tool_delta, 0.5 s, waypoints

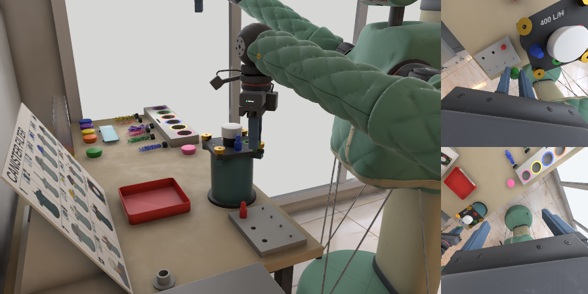R -64 22 1178, 0 100 0, -2 0 100, 110. L 74 296 775, 0 100 0, 30 0 95, 18. Base. Camera 481, 0 37 93, 100 1 0

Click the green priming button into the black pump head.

R500501500 L535584445499500432482 B500500500
